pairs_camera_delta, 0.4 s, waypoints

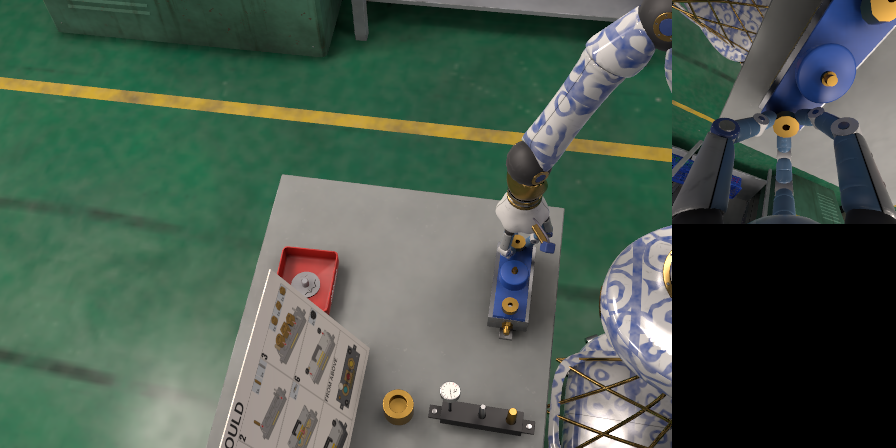R 338 31 1692, 10 52 85, -99 -7 16, 23, tips 0 -18 147, 19 12 146, -15 9 146. Base. Camera 1558, -9 -52 -85

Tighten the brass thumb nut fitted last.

position x=+1 y=+2 z=+0 rotation rx=+5.1 ry=+26.0 rz=+42.6 grip=-15 thumb thumb_x=+0 thumb_y=+9 thumb_z=-4 index index_x=-11 index_y=-6 index_z=-5 middle middle_x=+10 middle_y=-5 middle_z=-4 | base forward=+0 left=+0 turn_left=+0.0
